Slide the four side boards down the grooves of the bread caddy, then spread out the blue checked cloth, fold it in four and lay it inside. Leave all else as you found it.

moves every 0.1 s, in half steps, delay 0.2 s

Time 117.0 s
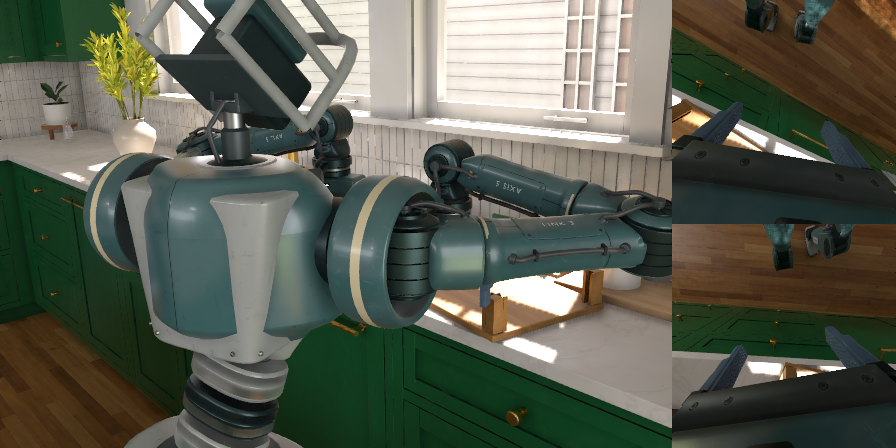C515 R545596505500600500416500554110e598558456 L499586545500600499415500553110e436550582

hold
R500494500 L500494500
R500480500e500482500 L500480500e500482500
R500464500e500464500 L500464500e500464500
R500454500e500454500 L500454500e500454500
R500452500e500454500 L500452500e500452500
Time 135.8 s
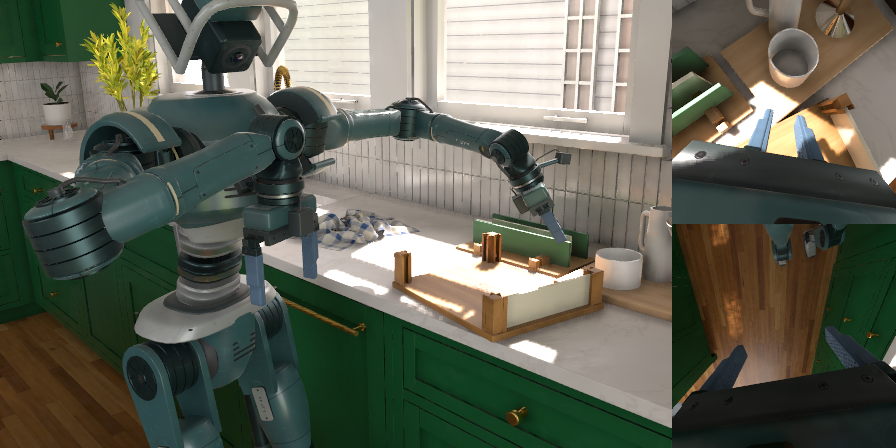C515 R481581482500600500556500583110e431543429 L617600600548586484469500405030e538544658

L517502597501554502500
L517502594501552502500
L514502579501544502500
L508502559500534500500
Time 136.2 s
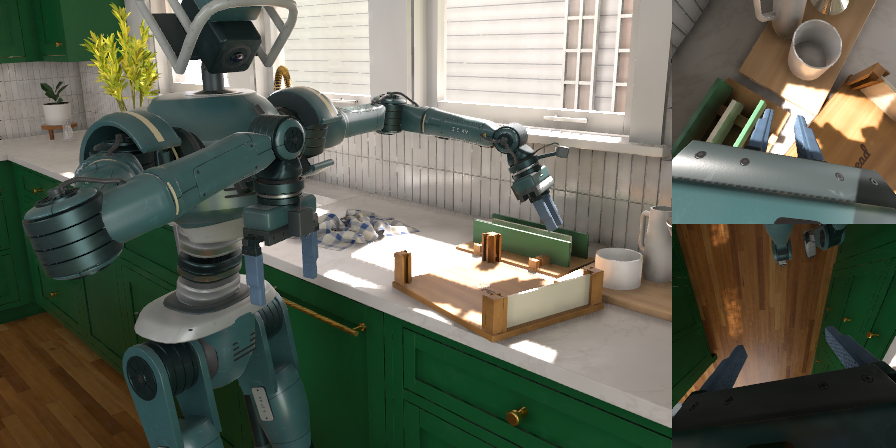C515 R481581482500600500556500583110e431543429 L621600621539587468437500423030e531542665

L504500535500522500500
L502500521500512500500
L500502507501506502500
L499502503
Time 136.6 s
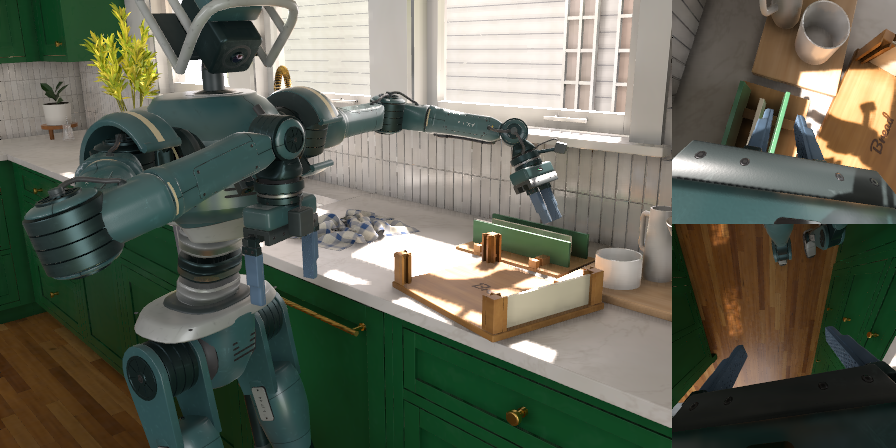C515 R481581482500600500556500583110e431543429 L622600628534586463426500433030e531542664

L500500500500502500500
hold
hold
L493524507500504500496
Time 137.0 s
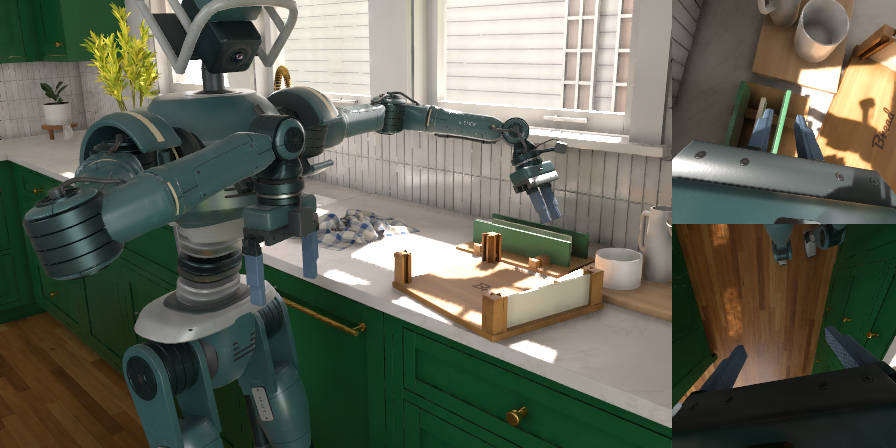C515 R481581482500600500556500583110e431543429 L622600628533586462425500434030e531542664

L484546513500508500500
L486550512500508500500
L492546506
L498546501
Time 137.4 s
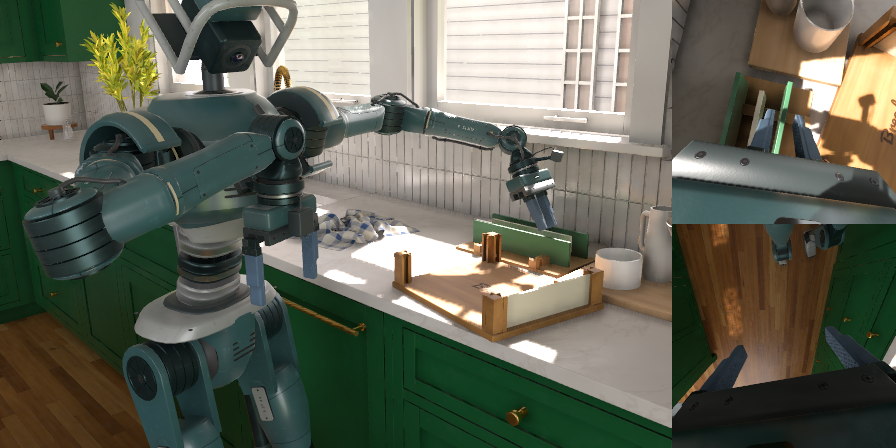C515 R481581482500600500556500583110e431543429 L620608630532587461423500437026e531543664

L500542500
L500526500
hold
hold
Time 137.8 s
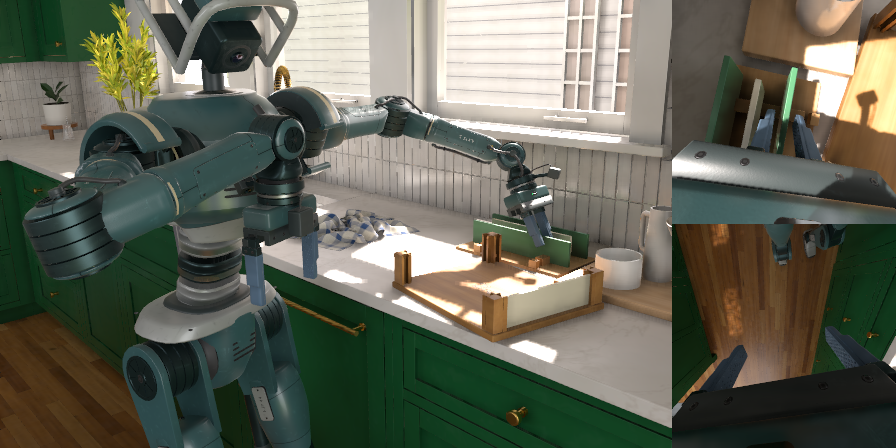C515 R481581482500600500556500583110e431543429 L619616630532587461422500437026e532544663

L500500500500500500474
L500500500
hold
hold
hold
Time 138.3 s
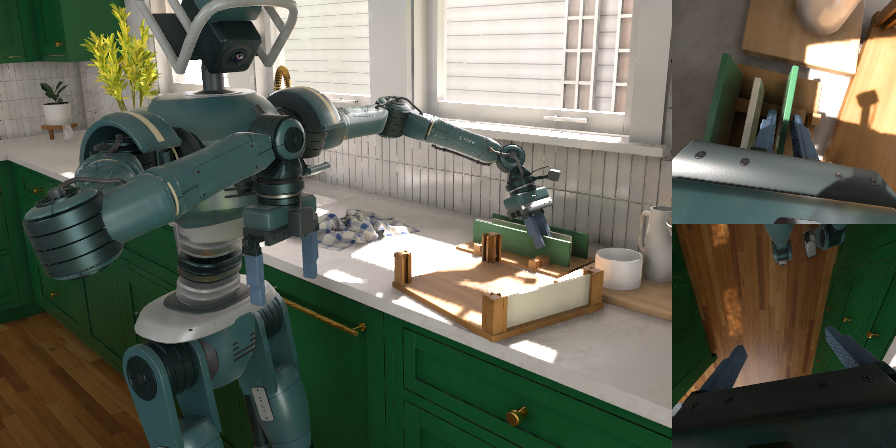C515 R481581482500600500556500583110e431543429 L619616630532587461422500437012e532544663

hold
L500496500
L500476500
L500452500
L500428500
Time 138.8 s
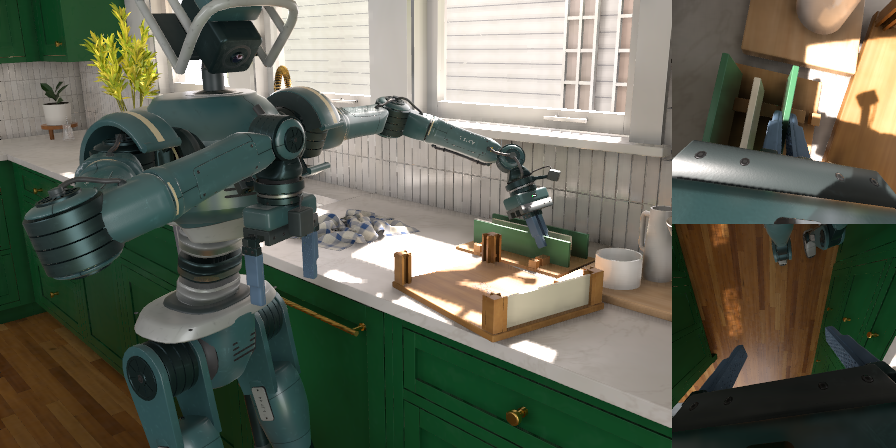C515 R481581482499600500556500583110e431543429 L619616630532587461422500437007e532544664

L501412497
L501414487
L500428471500502500500
L495462438500506500500
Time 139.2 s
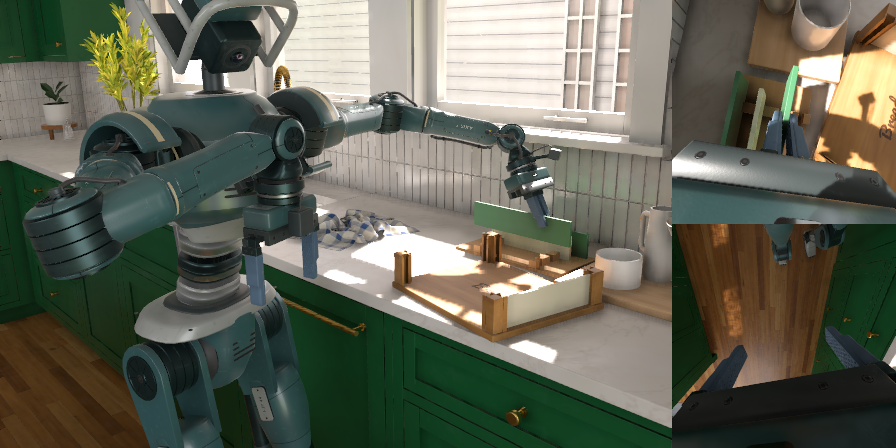C515 R481581482500600500556500583110e431543430 L619599630532586461422500437007e529541666

L491492407500510500500
L488506392500512500500
L490508391500514500500
L490508391500514500500
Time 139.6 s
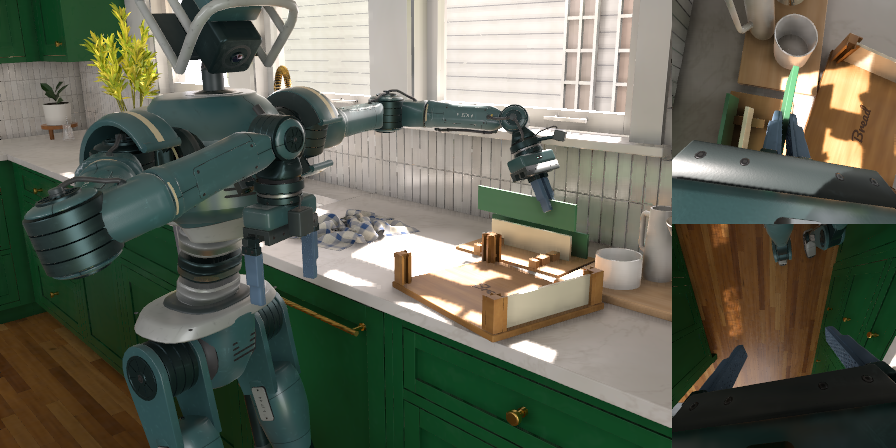C515 R481581482499600500556500583110e431543430 L618593614529587460419500442007e533542663

Re502500499 L489508394500512500500e537506466
L490508413500510500500e533502471
L493506435500508500500e525502476
L494502456
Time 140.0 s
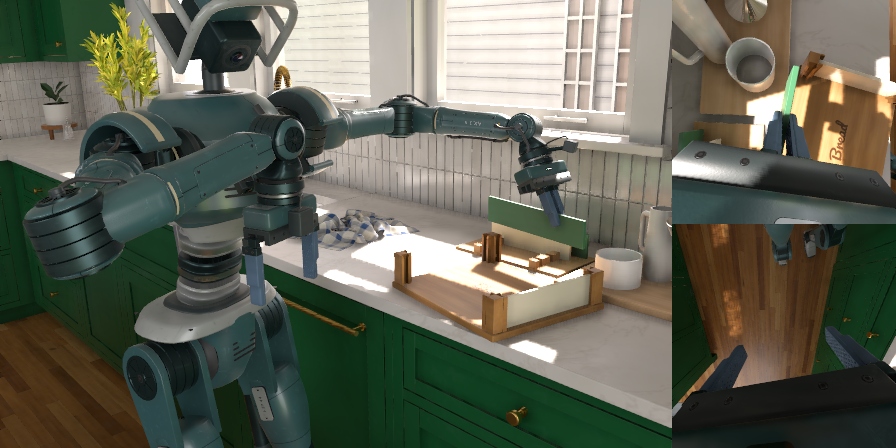C515 R481581482500600500556500583110e431543430 L615595589525587457413500450007e540544656

L497500473500502500500
L498500487500502500500
L500500493
L501500497
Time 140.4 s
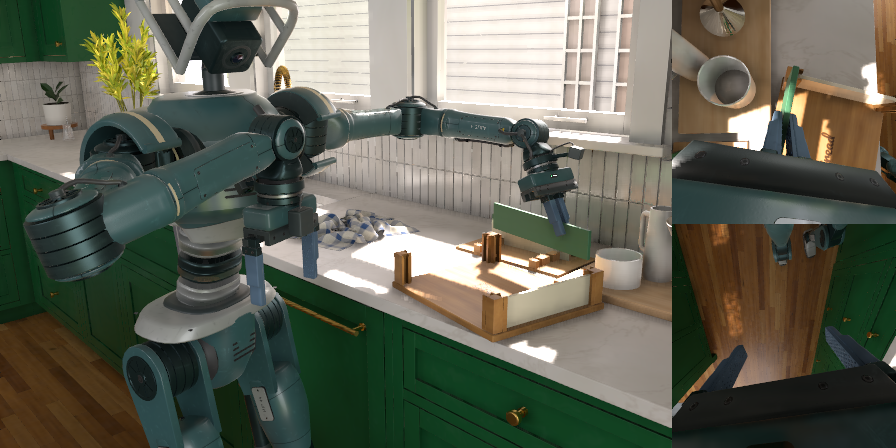C515 R481581482500600500556500583110e432543430 L614595583524587456412500452007e543545653

hold
L500500500
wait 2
L500502500503500501500
L501504497508500504500
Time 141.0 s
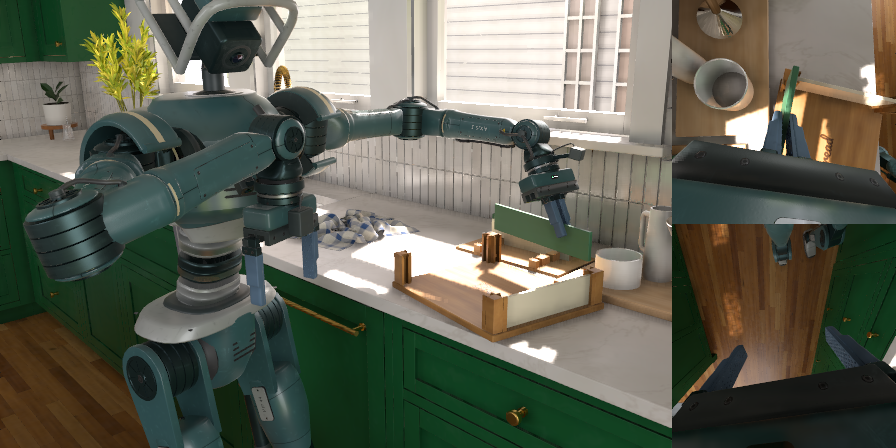C515 R481581482500600500556500583110e432543430 L614595582524587456412500452007e543545653

L503506493511500505500
L501508494508500504500
L500510500
L500512500503500501500
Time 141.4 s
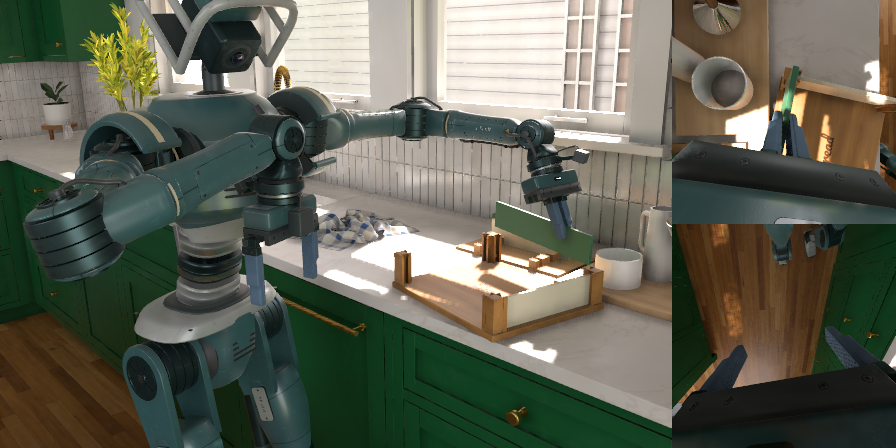C515 R481581482499600500556500583110e432543430 L615597581521590461412500453007e545545650

L500512500
L501510497
L501510497
L501510497497500499500
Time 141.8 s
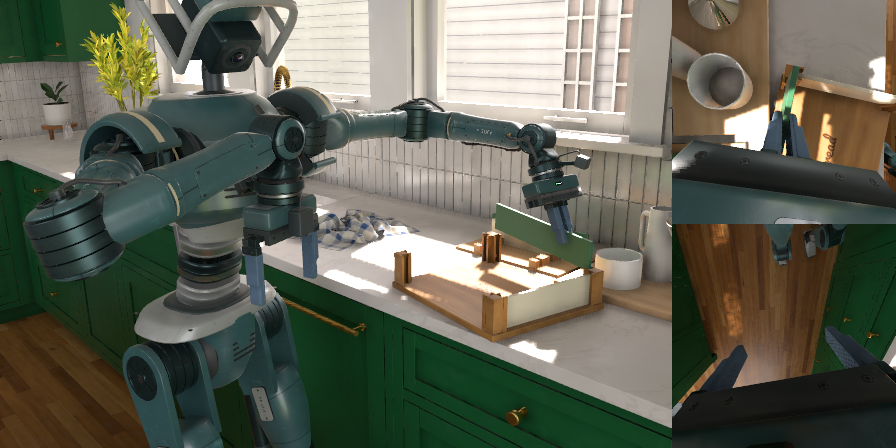C515 R481581482500600500556500583110e432543430 L615599581521590462412501453007e546545650

L502510499496500498500
L502510499495500496500
L500510500496500498500
L498510501496500498500
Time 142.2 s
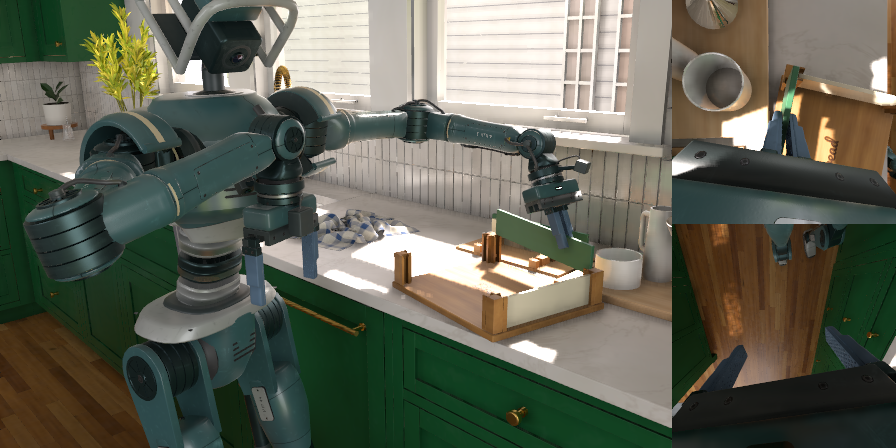C515 R481581482500600500556500583110e432543430 L615602581523589459412501452007e545546650

L498508501496500498500
L498504501
hold
hold
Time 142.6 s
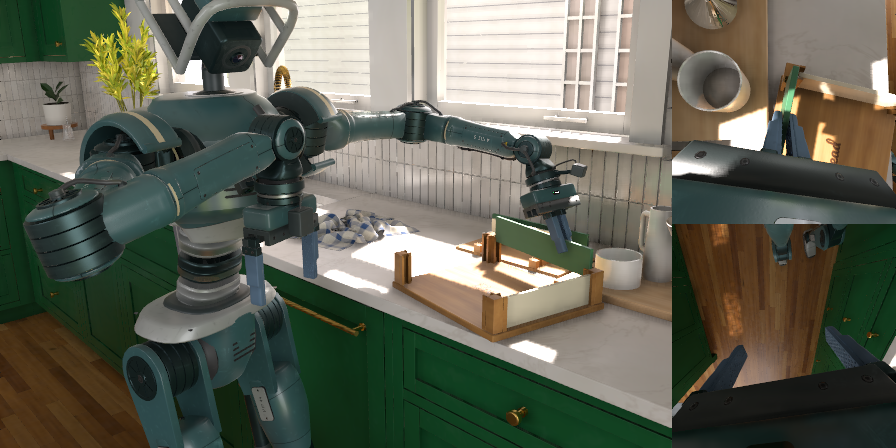C515 R481581482500600500556500583110e431543430 L615603581524587458412501452007e544546651

L500514500500500500500
L500528500
L498534501
L498534501
L500532500499500498500
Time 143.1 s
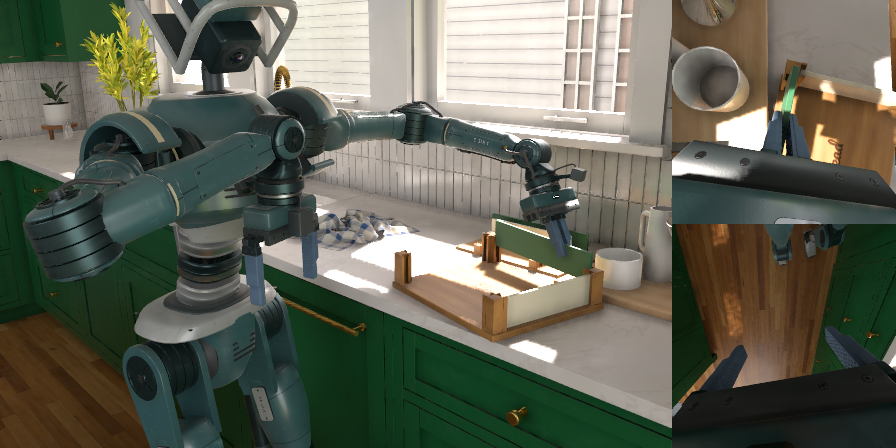C515 R481581482500600500556500583110e431543430 L615608581524587457412501452007e545548651

L500530500
L500524500
L498518501498500501516
hold
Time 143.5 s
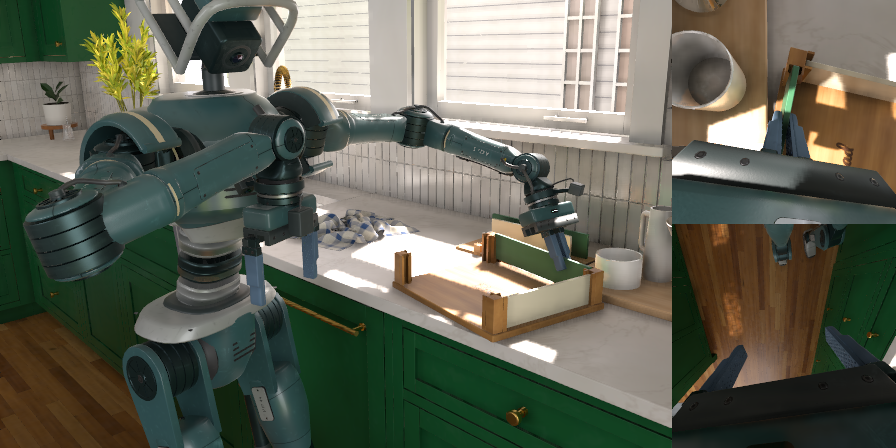C515 R481581482500600500556500583110e431543430 L615614581524587457412501452007e545549650

hold
hold
L500494500
L500464500
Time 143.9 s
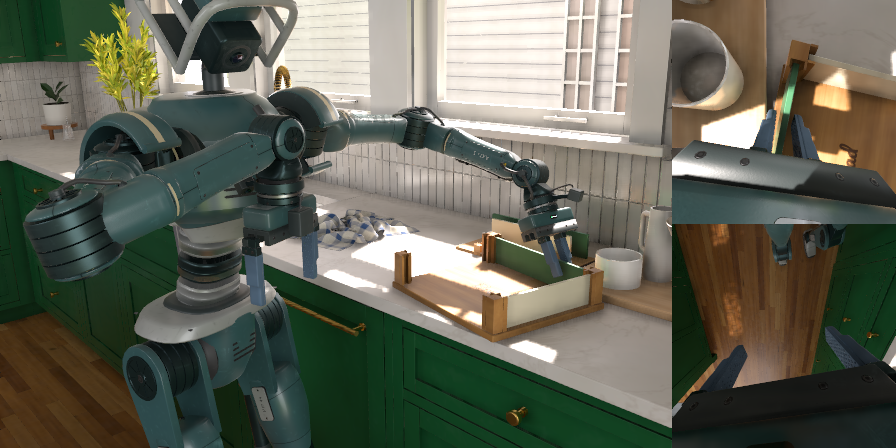C515 R481581482500600500556500583110e432543430 L615616581524587456412500452023e545549650

L501432502502500499507
L503424508
L504434521500498500500
L511460555498494501500
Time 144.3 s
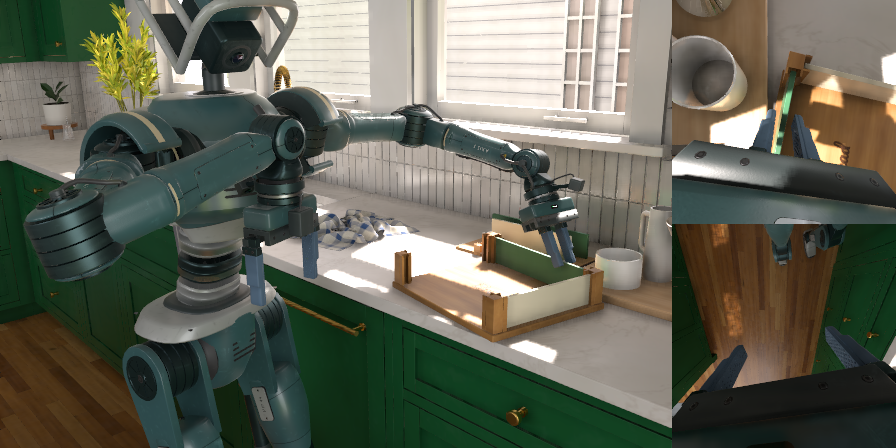C515 R481581482500600500556500583110e432543430 L615604582524587457412501452030e544547652

L517486587498490501500
L519498605500488500500
L520502609500488500500
L520504609500488500500
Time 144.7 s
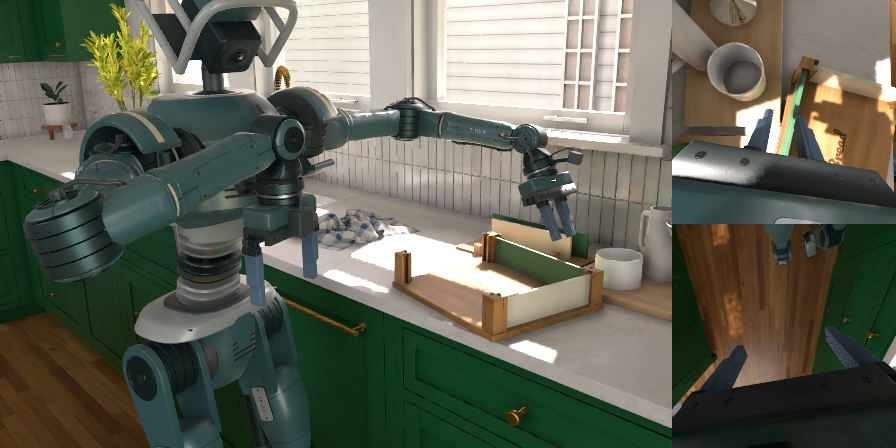C515 R481581482500600500556500583110e432543430 L618599595527587458415500448030e538545658

L520506609501486502500
L518504610501486502500
L518504606500488500500
L516504588500490500500
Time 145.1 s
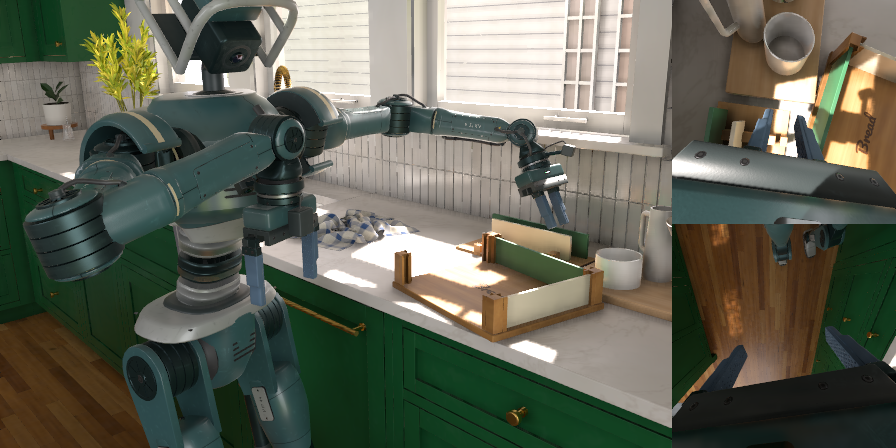C515 R481581482500600500556500583110e431543430 L623599622531587461421500438030e534543662

L513502566500492500500
L509502542
L504502524
L501502509500498500500
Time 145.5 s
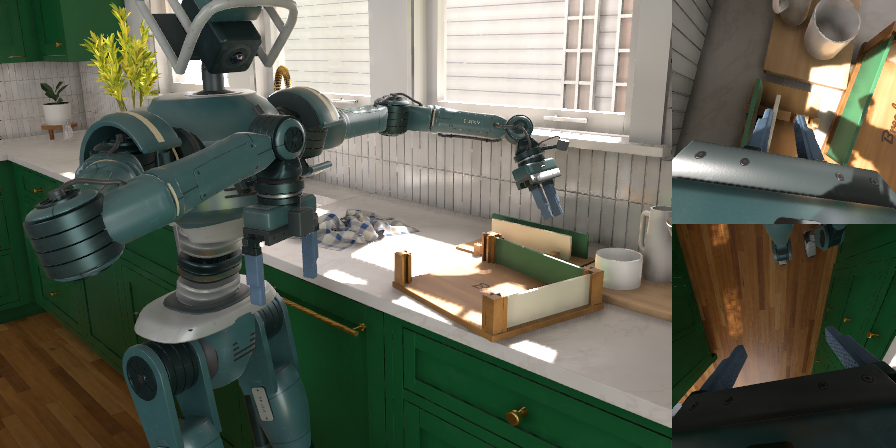C515 R481581482500600500556500583110e431543430 L625600637533586462425500434030e533543663

L499500503
hold
L500500500
hold
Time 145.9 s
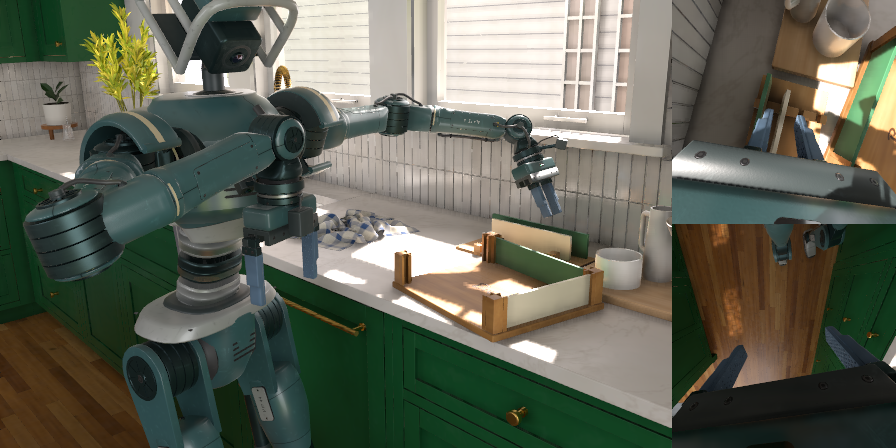C515 R481581482500600500556500583110e431543430 L625600639533586462425500433030e533543663

hold
hold
hold
L502500499
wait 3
L493524504500504500495
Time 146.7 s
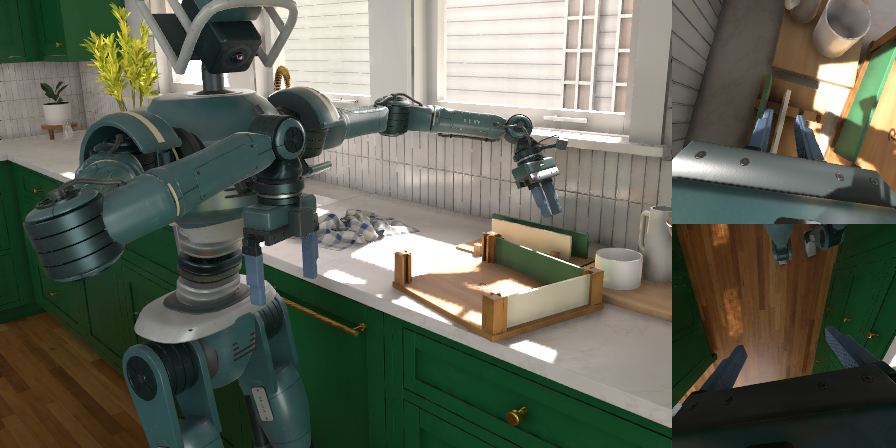C515 R481581482500600500556500583110e432543430 L626600639533587462425500433030e533543662

L487548509500508500500
L488556511
L494550506500502500500
L498546501
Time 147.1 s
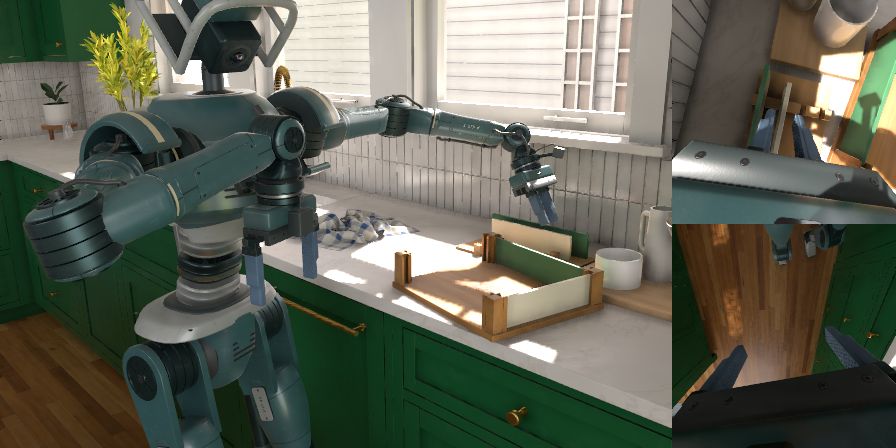C515 R481581482500600500556500583110e432543430 L624608640532586461423500436025e533544662

L500542500500500500474
L498526501
hold
L500500500
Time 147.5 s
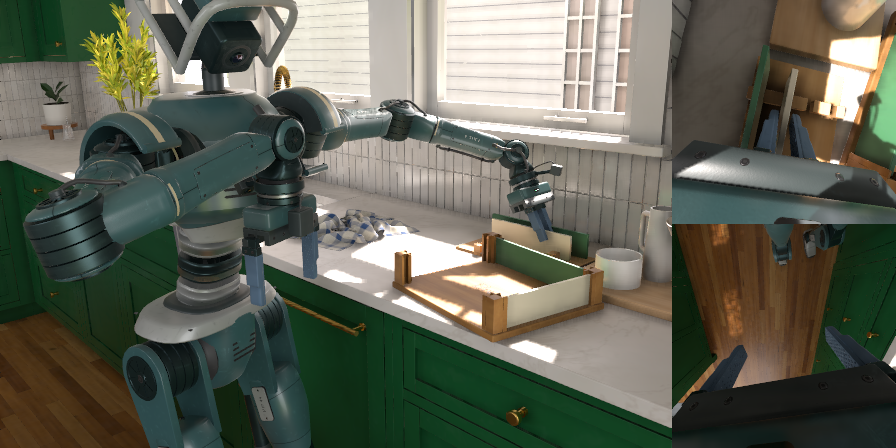C515 R481581482500600500556500583110e432543429 L624617641532587461423500436008e535546661

L500496500
L500480500
L501456502
L500434500
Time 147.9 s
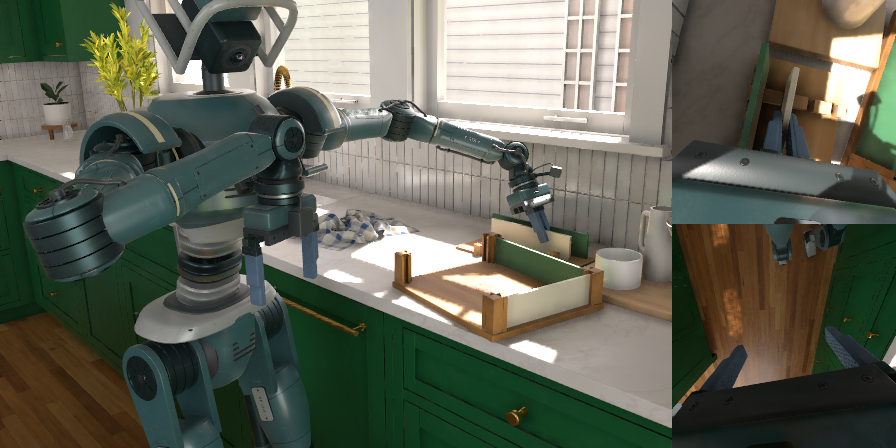C515 R481581482499600500556500583110e431543430 L624614641532587461423500436007e534546661

L500422500
L498418497
L489422495500504500500
L461446481500528500500
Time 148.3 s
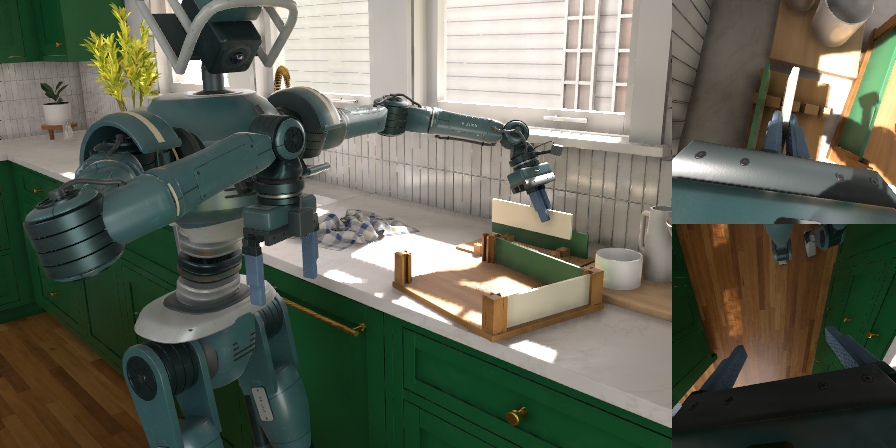C515 R481581482499600500556500583110e432543430 L623597640532587461423500436007e532543664

L431474465501552502500
L412490455499566503500e472496519
L401498453498570501500
L397502453498572501500
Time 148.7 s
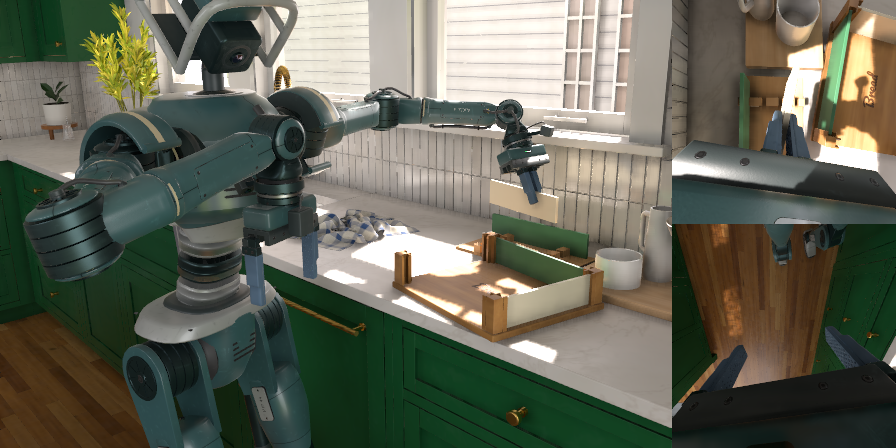C515 R481582482499600500556500583110e432544430 L607592633515587453404501471007e526540668

L397502453499572503500e478498514
L397502453499572503500e483502511
L398502455499572503500e486498507
L399506457499570503500e487496506
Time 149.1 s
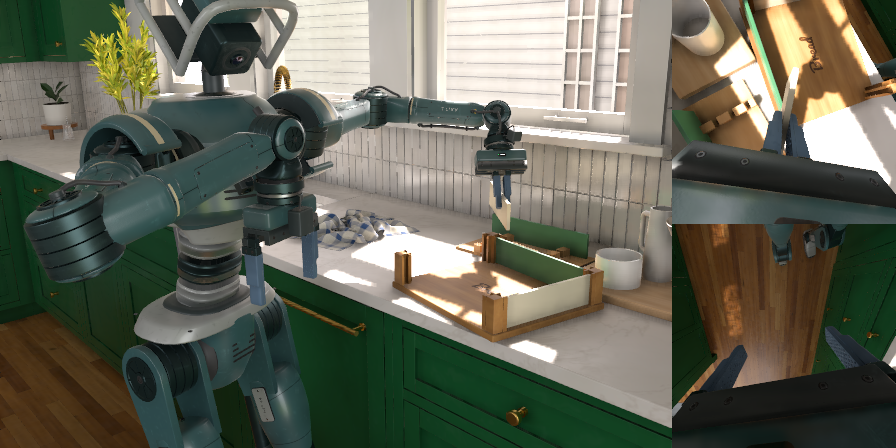C515 R481581482500600500556500583110e432543430 L588592624492587451401501517007e520539671

L400508458499570503500e493502504
L402510462499568503500
L408510463499566503500
L422510470499556503500
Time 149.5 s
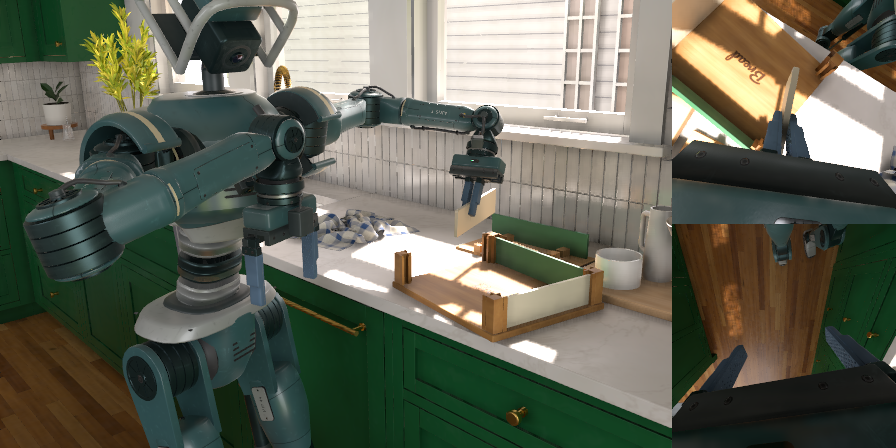C515 R481581482500600500556500583110e432543430 L566593615469587462423500564007e518539672

L444506477498542501500
L463504484498528501500
L477502491500516500500
L487502494500508500500
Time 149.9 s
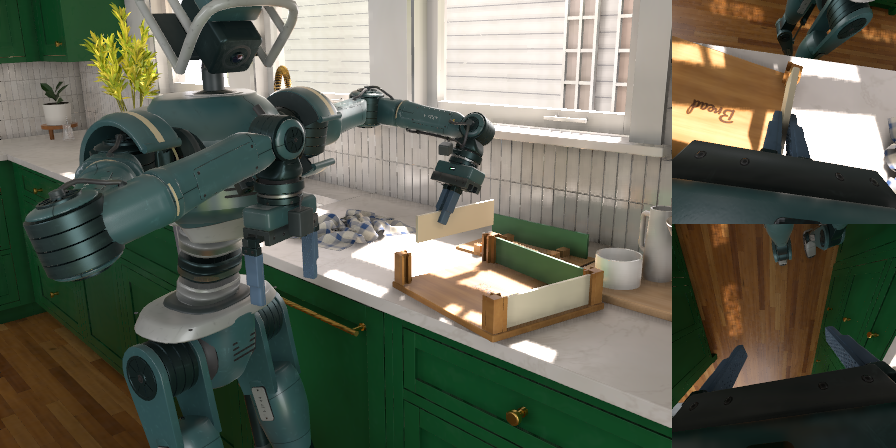C515 R481581482500600500556500583110e432543430 L553595610457587474448500586007e519539671

L493500497500504500500
hold
L499500498
hold
